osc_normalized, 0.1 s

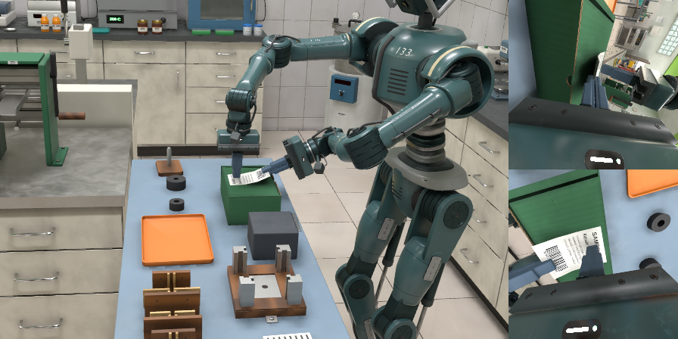R 541 -40 958, 1 -1 -100, 98 -17 1, 0. L 456 -28 960, 90 -15 -41, 41 -8 91, 0. Base. Camera 1056 1581 1656, -31 -88 -37, -95 31 4

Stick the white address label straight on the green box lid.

[0.000, 0.000, 0.000, 0.000, 0.000, 0.000, 1.00, 0.000, 0.000, 0.000, 0.000, 0.000, 0.000, 0.99, 0.000, 0.000, 0.000]
